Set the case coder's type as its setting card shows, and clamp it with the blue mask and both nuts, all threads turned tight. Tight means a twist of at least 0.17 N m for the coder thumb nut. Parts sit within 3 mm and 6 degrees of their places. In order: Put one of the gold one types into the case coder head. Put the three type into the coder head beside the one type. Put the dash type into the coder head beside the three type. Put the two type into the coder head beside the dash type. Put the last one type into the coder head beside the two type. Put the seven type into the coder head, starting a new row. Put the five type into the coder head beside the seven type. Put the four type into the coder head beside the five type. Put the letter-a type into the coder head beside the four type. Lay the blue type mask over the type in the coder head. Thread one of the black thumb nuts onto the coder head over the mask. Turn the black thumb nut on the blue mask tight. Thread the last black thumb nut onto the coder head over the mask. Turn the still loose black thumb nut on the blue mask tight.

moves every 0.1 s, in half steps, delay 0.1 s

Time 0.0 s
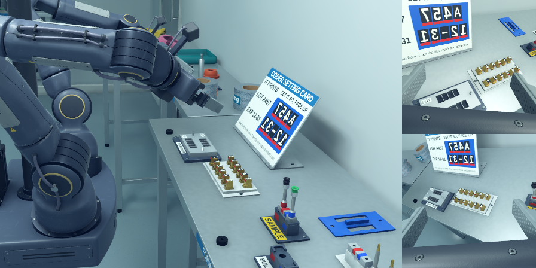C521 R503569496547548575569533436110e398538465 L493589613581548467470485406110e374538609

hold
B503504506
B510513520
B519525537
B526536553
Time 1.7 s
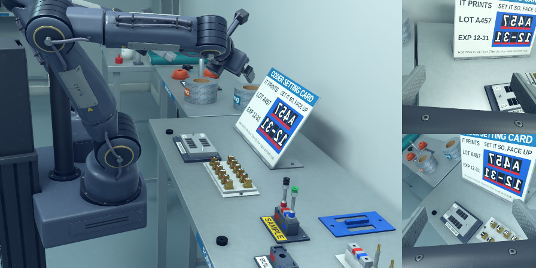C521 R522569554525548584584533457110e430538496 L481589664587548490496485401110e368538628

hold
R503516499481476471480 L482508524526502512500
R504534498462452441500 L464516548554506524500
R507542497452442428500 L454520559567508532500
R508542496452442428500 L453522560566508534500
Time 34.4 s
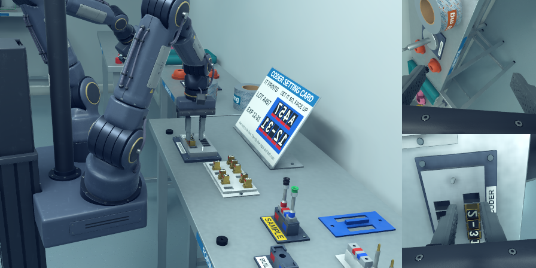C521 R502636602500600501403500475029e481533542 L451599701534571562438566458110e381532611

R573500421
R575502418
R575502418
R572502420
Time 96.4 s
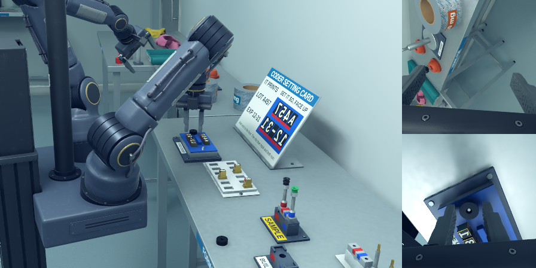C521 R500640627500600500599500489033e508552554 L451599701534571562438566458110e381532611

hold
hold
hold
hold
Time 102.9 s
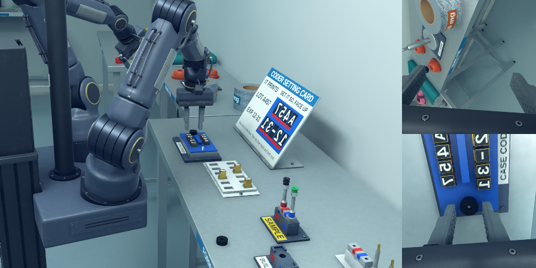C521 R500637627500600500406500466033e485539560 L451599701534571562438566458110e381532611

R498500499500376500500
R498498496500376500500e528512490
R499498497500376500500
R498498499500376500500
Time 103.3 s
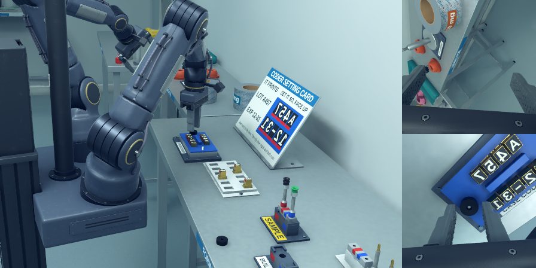C521 R500638626500600500468500405033e493542558 L451599701534571562438566458110e381532611

R498500499500376500500
R499500497500376500500
R499500497500376500500
R499500497500378500500
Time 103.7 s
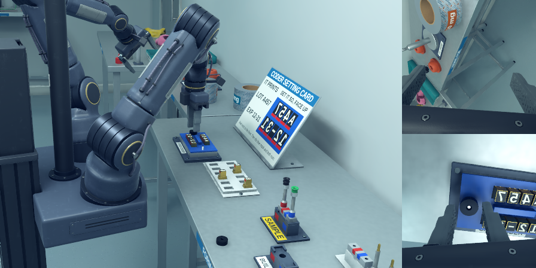C521 R500638627500600500554500416033e500545556 L451599701534571562438566458110e381532611

R498504499500380500500
R497510498500402500500
R498514499500426500500
R499510497500460500500
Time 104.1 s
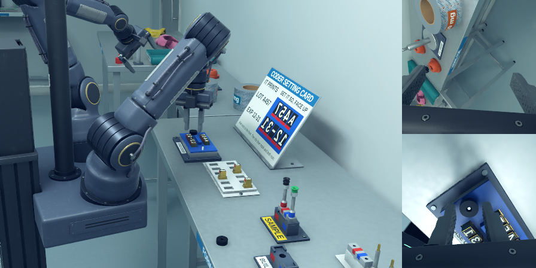C521 R500639627500600500598500478033e506550555 L451599701534571562438566458110e381532611

R499504497502486501480
hold
R498500499
hold
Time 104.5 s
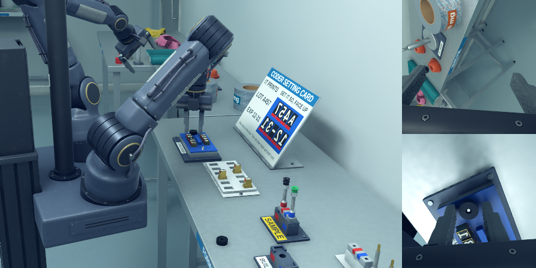C521 R500640626500600500599500490027e508552554 L451599701534571562438566458110e381532611

hold
hold
R498500499501510498500
R498500499501550498500
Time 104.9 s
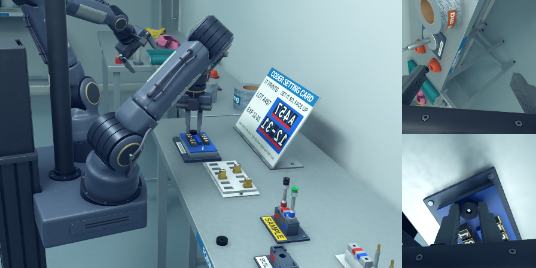C521 R500640626500600500599500489023e508552554 L451599701534571562438566458110e381532611

R498500499500596500500
R498500499500618500500
R498500499500624500500
R498500499500626500500
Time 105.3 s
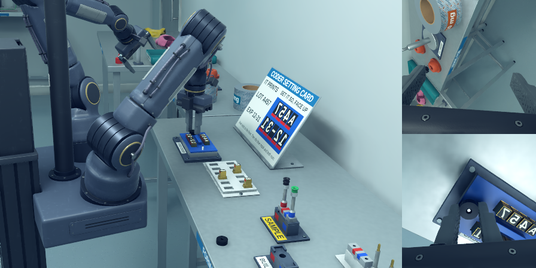C521 R500640626500600501571500429023e504548555 L451599701534571562438566458110e381532611

R499500497500624500500
R499500497500624500500
R499500497500624500500e461480515
R499500497500624500500
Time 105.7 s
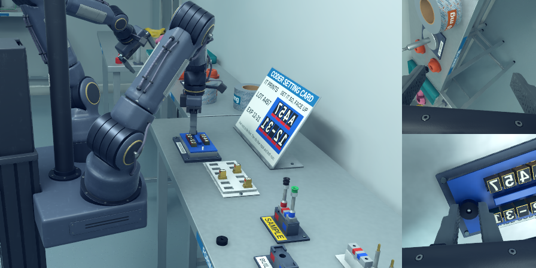C521 R499640627500600501489501401023e497544558 L451599701533571562438566458110e381532611

R499500497500626500500
R499500497500624500500
R499500497500624500500
R499500497500624500500
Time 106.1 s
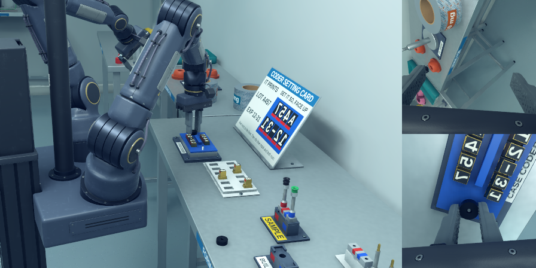C521 R500640627500600501415501447023e489541560 L451599701533571562438566458110e381532611

R499500497500626500500
R499500497500626500500
R499500497500624500500
R499500497500622500500e458496520
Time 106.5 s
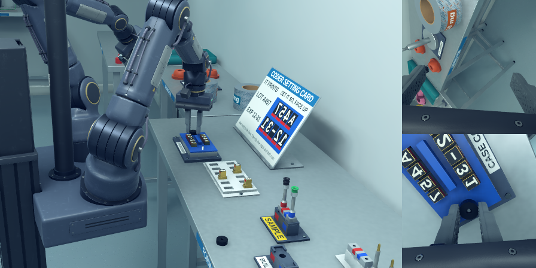C521 R500641627500600500406500534023e481539563 L451599701534571562438566458110e381532611

R499500497500622500500
R498500496500626500500
R498500496502624501500
R498500496502624501500
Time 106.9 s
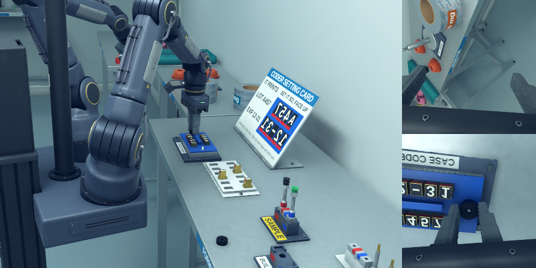C521 R500641627500600500467500594023e473538567 L451599701533571562438566458110e381532611

R497500498500626500500
R498500499500624500500
R498500499500624500500e450510529
R498500499500624500500
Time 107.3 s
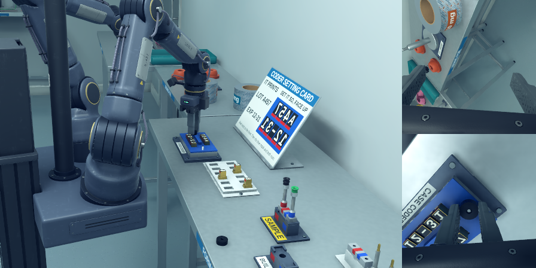C521 R500641626500600500554500584023e464538572 L451599701534571562438566458110e381532611

R498500499500622500500
R498500499500624500500
R498500499500624500500
R498500499500622500500
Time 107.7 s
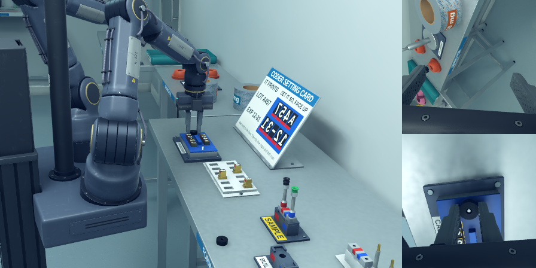C521 R500641626500600500599500511023e454541577 L451599701534571562438566458110e381533611

R498500499500616500500
R498500499500576500500
hold
R500500500501504498500
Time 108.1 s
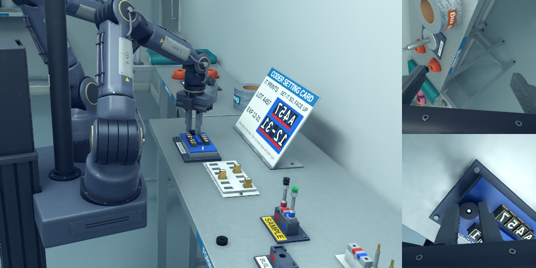C521 R500641626500600500585500447023e446545582 L451599701534571562438566458110e381532611

hold
R500500500500500500500
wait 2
R500500500501498498510
hold
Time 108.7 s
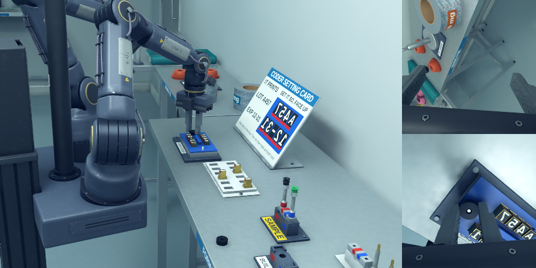C521 R500641626500600500584500446023e446545583 L451599701534571562438566458110e381532611

hold
hold
R499500497
hold
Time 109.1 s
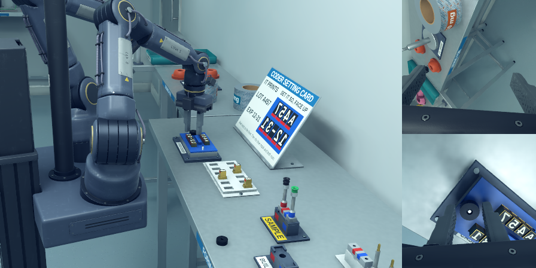C521 R500641627501600500585500447033e446545583 L451599701534571562438566458110e381533611

R499496497500496500500
R499488497500476500500
R499480497500448500500
R501484496500414500500
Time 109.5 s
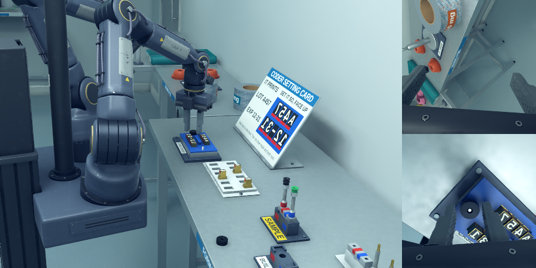C521 R499639627501600500590499457033e446545582 L451599701534571562438566458110e381533611

R499492497500392500500
R499498497500378500500
R499498497500376500500
R499500497500376500500e541488477
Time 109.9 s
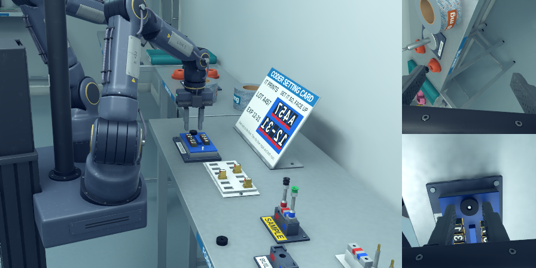C521 R500638627501600500594499534033e454540576 L451599701534571562438566458110e381533611

R499498497500376500500
R499498497500376500500
R501498498500376500500
R499500497500374500500
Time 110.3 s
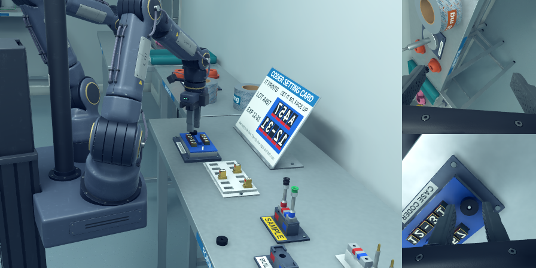C521 R500638627500600500533499594033e463538571 L451599701534571562438566458110e381532611

R499500497500374500500
R499500497500376500500
R498498499500378500500
R498498499500376500500
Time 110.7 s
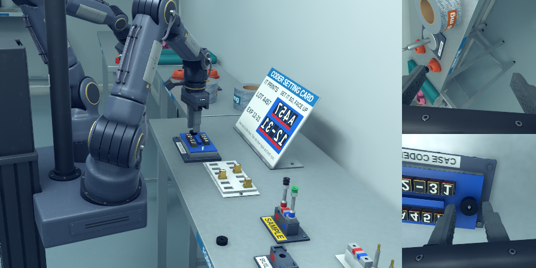C521 R500638627500600500447500585033e473537566 L451599701534571562438566458110e381532611

R499498497500374500500
R499500497500378500500
R499498497501374498500e530506487
R498498499501376498500
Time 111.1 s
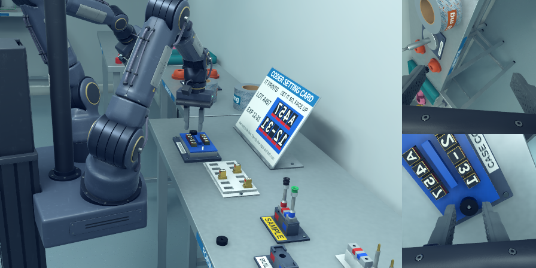C521 R500638627500600500402500521033e481538562 L451599701534571562438566458110e381532611

R498498499500376500500
R499500497498376499500
R499500497500378500500
R497500498500376500500
